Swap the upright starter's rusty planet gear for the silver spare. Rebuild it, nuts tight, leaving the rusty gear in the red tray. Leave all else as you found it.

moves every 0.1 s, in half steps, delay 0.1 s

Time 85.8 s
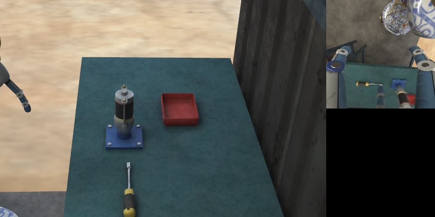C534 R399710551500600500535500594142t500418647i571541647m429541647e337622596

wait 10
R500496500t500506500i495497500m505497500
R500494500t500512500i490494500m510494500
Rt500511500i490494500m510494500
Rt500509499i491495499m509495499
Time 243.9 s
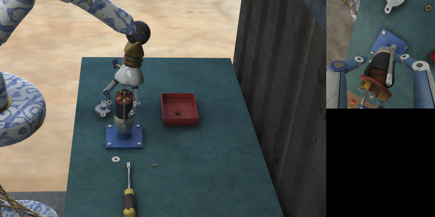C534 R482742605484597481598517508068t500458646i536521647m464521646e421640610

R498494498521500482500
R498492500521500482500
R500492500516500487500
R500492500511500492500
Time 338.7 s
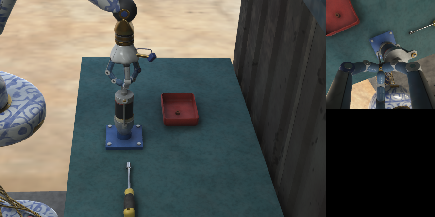C534 R481728615501599489435492424010t500487632i512506632m489506632e407631621

R500500498498386513500
R500500500498388513500m499501501
R500500500500388512500
R500500500500386512500t500499501
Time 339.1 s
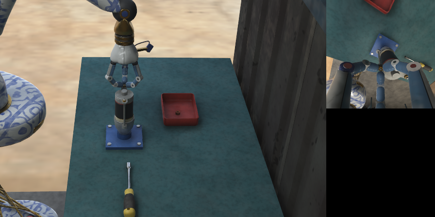C534 R481728615501599489515489402012t500486632i512507632m488507632e407631618

R500500498498388511500
R500500500498390511500
R500498500498388513500
R500498500498386513500
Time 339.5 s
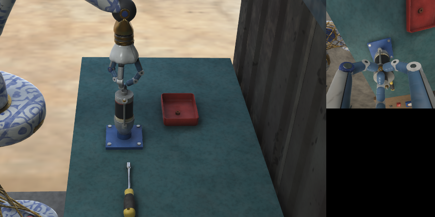C534 R481728615501599489584493446013t500485633i512507632m488507633e407631615

R500500500498388513500
R500500500498390513500
R500500500500390512500
R500500500500388512500
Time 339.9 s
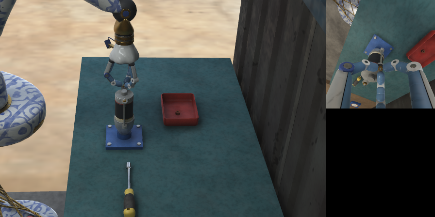C534 R481728615501599489599501517013t500485633i512507632m488507633e407631612

R500500498498388513500
R500500500498388513500
R500500500498388513500
R500500500498388511500
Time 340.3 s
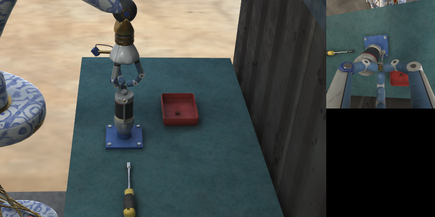C534 R481728615501599490543509590013t500485633i512507632m488507633e408631608

R500500500498388511500
R500502500498388513500
R500502498498388513500
R500502498500390512500
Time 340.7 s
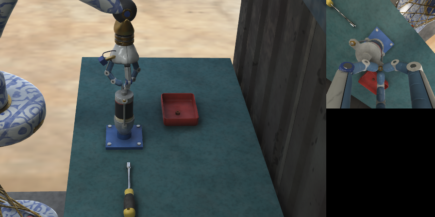C534 R482728615501599489460510591013t500485633i512507632m488507633e408632605

R498502500500396512500
R500500500499434506500
hold
R500500500500496500500
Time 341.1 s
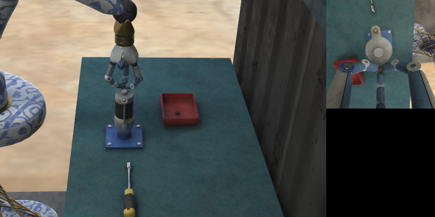C534 R482728615501599490415506553013t500485633i512507632m488507633e409633601

R500500500
hold
Rt500503500i498499501m502498500
R500498500500502500500t500505500i496498501m504497500
Rt500505500i496498500m504497500
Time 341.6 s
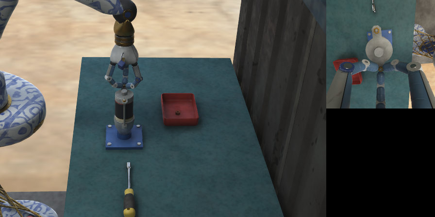C534 R481728615501599490414506551012t500486633i512507632m488507633e409633601

R498500500500502500500t500505500m505498500
Rt500502498i497498497m503499497
R500502500500502500500t500503497i495497496m505498496
R500502500500510498500
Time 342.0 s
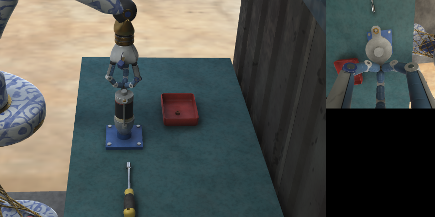C534 R481728615501599490415506553006t500490634i510506633m491505634e409632601

R500500500501546494500
R500500500500586492500
R500500500502606489500
R500502500502610487500
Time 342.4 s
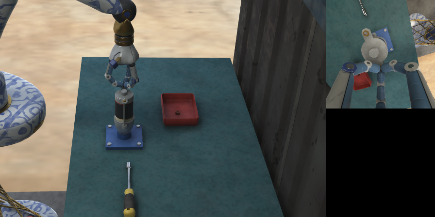C534 R481728615501599490431508571005t500490632i510504632m491506633e409632603

R500502500502610487500t500503498i494499497m505496496
R500502500502612489500
R500502500502612489500t500504497i493498496m506495495
R500502500500612490500
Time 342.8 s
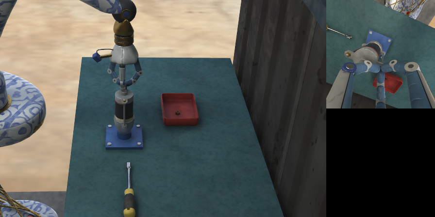C534 R481728615501599490507510599005t500490632i510504632m491505632e408631607

R500502500500612488500t500505497i492497496m507495494
R500502500502612487500t500506496i491497495m508494493
R500502500502612487500
R500502500502612487500t500507496i490496494m510494492
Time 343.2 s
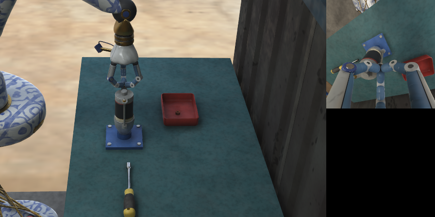C534 R481728615501599489585505552005t500490632i509504632m491505632e408631610

R500502500502612487500
R500502500502612489500
R500502500500612490500i490496493m510493491
R500502500500612488500
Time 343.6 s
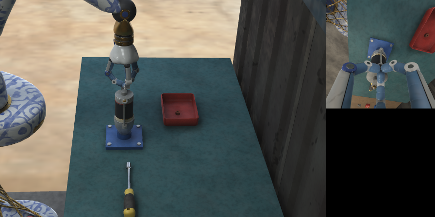C534 R481728615501599490596496471005t500490632i509505632m491505633e407631613

R500502500502612487500
R500502500502612487500
R500502500500612488500
R500502500500612488500
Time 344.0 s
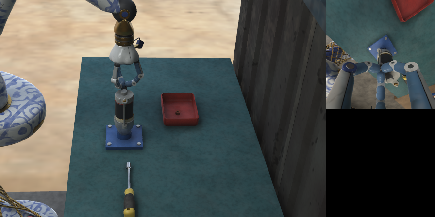C534 R481728615501599489541490409005t500490632i509505633m491506633e407631617

R500502500502612487500
R500502500502614487500
R500502500500612488500
R500502500500612488500
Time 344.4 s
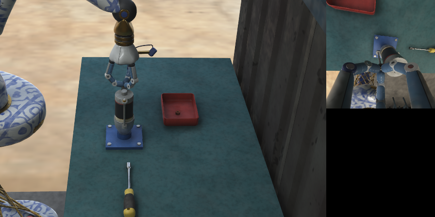C534 R481728615501599489458491410005t500490632i509505633m491506632e407631620

R500502500502612487500
R500502500502604489500
R500502500501564494500
R500502500500524498500
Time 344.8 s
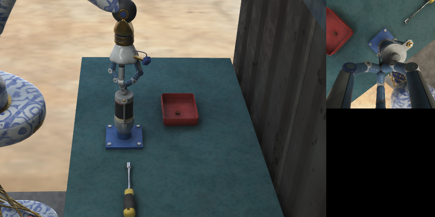C534 R481728615501599489405498469005t500490632i509505633m491505632e407631623

hold
hold
Rt500505497i492497495m507494494
R500502500498488500500t500502499i497499498m503498498
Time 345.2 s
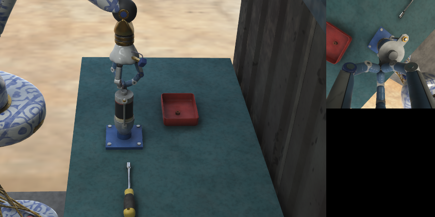C534 R481728615501599489402499480005t500490632i509505633m491505632e407632624

R500500500499448504500t500499500i501500500m499500500
R500498500500408510500t500498500i501501500m499501500
R500498500498388513500t500497500i502501500m498501500
R500500500498384513500t500497500i503501500m497502500
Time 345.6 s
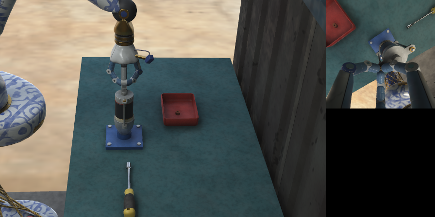C534 R481728615501599489416495447006t500489632i510505633m491505632e407631622

R500500500498384513500i502501500m498501500
R500498500498384513500t500498500
R500498500500384512500t500499500
R500500500500384512500m499500500
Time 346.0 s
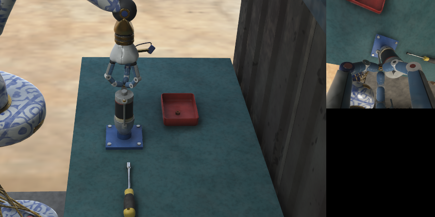C534 R481728615501599489499489401012t500486632i512506633m488507632e407631619

R500500498498386513500i500501500
R500500500498384513500
R500500500498384513500
R500500500499386515500
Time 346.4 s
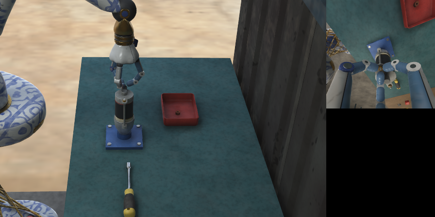C534 R481728615501599489576492436012t500486632i512507633m488507632e407631615

R500500500499386515500
R500500500498384513500
R498500500498384513500
R498498500498384513500
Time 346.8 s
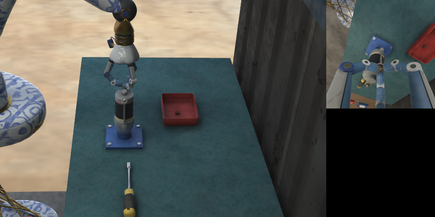C534 R481728615501599489599501517013t500486632i512507633m487507632e407631612

R500500500499384515500
R500500500499384515500
R500500500498384513500
R500500500498384513500
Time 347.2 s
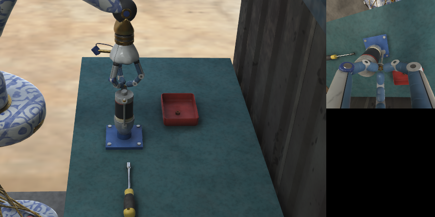C534 R481728615501599489550509586013t500486632i512507633m487507632e408631609

R500500500498384513500
R502500500499384515500
R500498498498386513500
R500500498500384512500
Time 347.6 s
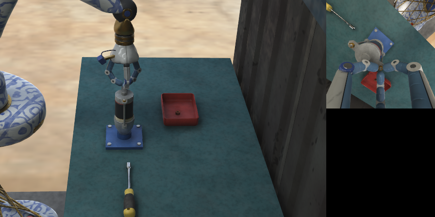C534 R482728615501599489465511593013t500486632i512507633m487507632e408632605

R498502500498384513500
R500504500498384513500e507508472
R500502500498386513500
R500500498498392513500
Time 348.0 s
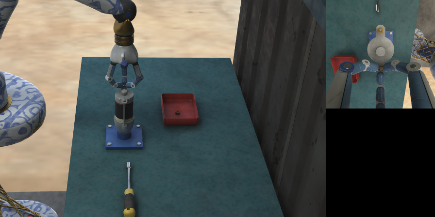C534 R481728615501599489410506543013t500486632i512507633m487507632e409633600

R500500500500432508500
R500500500
hold
hold
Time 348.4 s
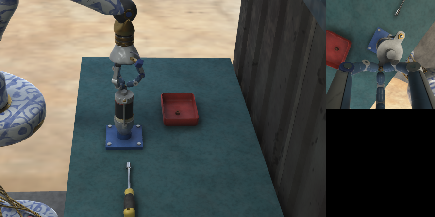C534 R481728615501599489400500493013t500486632i512507633m487507632e410634597

Rt500505500i496497500m504498500
hold
R500500500500502500500t500505500i496497500m504498500
Rt500500499i499499499m501500500
R500500500500502500500t500503498i495497496m504498497
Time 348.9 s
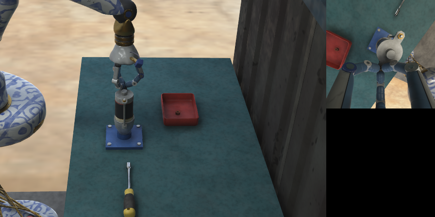C534 R481728615501599489400500493007t500489633i510506633m490506633e410634597

R500502500500510498500
R500502500501548494500
R500500500502588489500t500503498m505497496
R500500500502608487500t500504498i494497496
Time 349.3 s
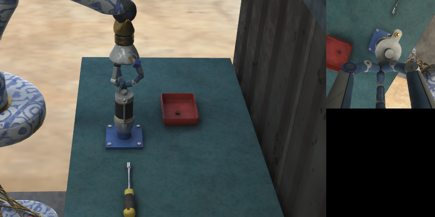C534 R481728615501599489400502509006t500489632i509505633m490506632e410633598

R500502500502614487500m506496496
R500502500502616487500t500505497i493496495m507496495
R500500500500616488500
R500500500500616488500t500506496i492495495m509496494
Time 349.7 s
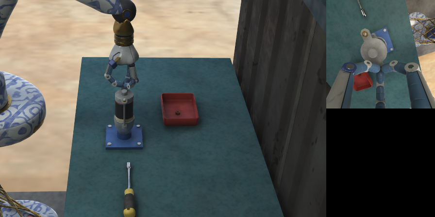C534 R481728615501599489441509580005t500490632i509506632m490505632e408632603

R500502502502616487500
R500502500502616487500t500507496i492493494m510496493
R500502500502616487500t500507495i491493493m511495492
R500502500502616487500
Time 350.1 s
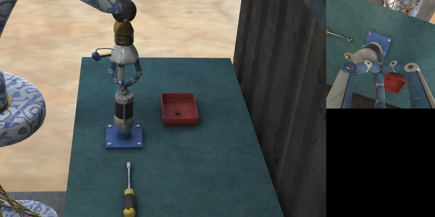C534 R481728615501599489524511596005t500490632i508506632m490505632e408631607

R500502500502616487500
R500502500502614487500
R500502500501616485500
R500502500501616485500
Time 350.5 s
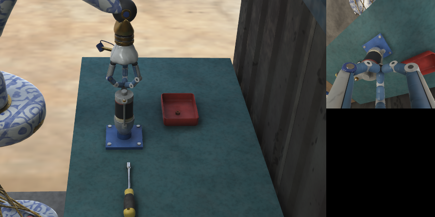C534 R481728615501599489585505552005t500490632i508506632m490505632e408631610

R500502500502616487500
R500502500502616487500
R500502500500616488500
R500502500502616487500
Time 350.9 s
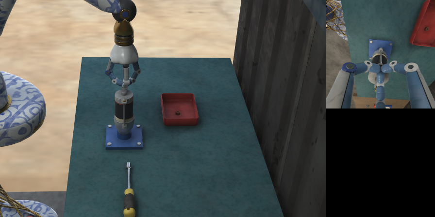C534 R481728615501599489591494459004t500490632i508506632m491505633e407631614

R500502500502616487500i491492493m512494491
R500502500502614487500
R500502500501614485500
R500502500501616485500
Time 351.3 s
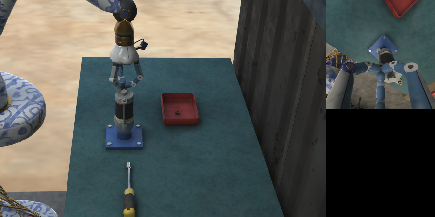C534 R481728615501599489526489404005t500490632i508506633m491505632e407631617

R500502500502616487500
R500502500502616487500
R500502500500616488500
R500502500500616488500
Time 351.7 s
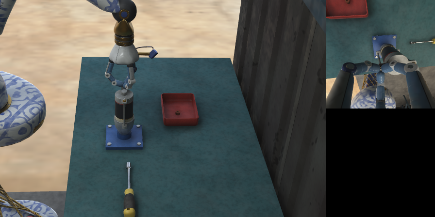C534 R481728615501599489452491413004t500490632i509506633m491505632e407631620

R500504500500608488500
R500504500500566492500
R500504500502524498500
hold
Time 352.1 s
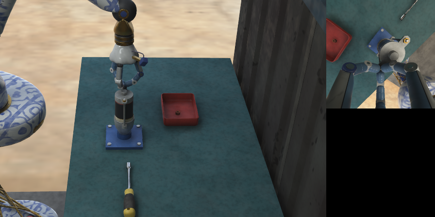C534 R481728615501599488403498477004t500490632i509505633m491505632e407631624

hold
Rt500506496i493494494m508496494
R500502500500490500500t500502499i497498498m503499498
R500500500499448506500t500499500i501500500m499500500
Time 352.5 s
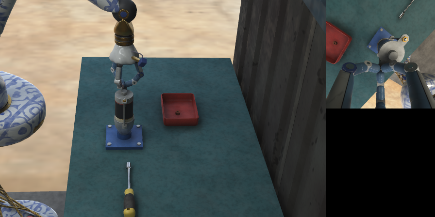C534 R481728615501599489402498479004t500490632i509505633m491505632e407632624

R500500500498404511500t500498500i501501500m499501500
R500498500498386513500t500497500i502501500m498501500
R500500500498382513500t500497500i503501500m497502500
R500500500499382515500i503501500m498501500
